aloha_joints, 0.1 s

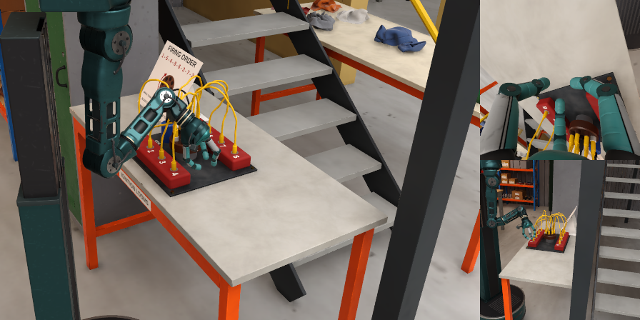R joints -41 -12 132 -49 -91 -109, 364 107 1020, 33 6 -94, -74 64 -22, 39, tips 0 -28 152, 24 14 152, -24 14 153. Torso joints 826. Base. Camera 99 -1481 1952, 20 84 -50, 98 -20 6
[-0.723, -0.208, 2.308, -0.853, -1.597, -1.895, 0.27, 0.000, -0.028, 0.152, 0.024, 0.014, 0.152, -0.024, 0.014, 0.153, 0.826, 0.000, 0.000, 0.000]

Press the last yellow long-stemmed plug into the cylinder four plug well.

done
